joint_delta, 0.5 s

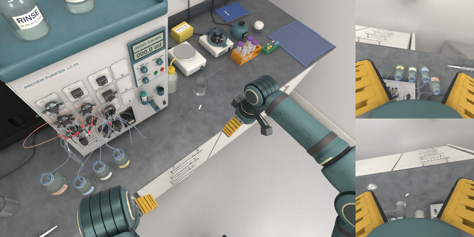R joints -6 25 -10 68 -16 86 -2, 586 -298 1229, 0 0 -100, 0 100 0, 87. L joints -16 22 4 65 -20 99 17, 539 158 1326, 0 0 -100, 0 100 0, 87. Torso joints 115. Camera 460 99 1883, 36 -31 -88, -60 -80 4

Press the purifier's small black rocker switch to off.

R510499513528502428458487 L514496505524518436495489
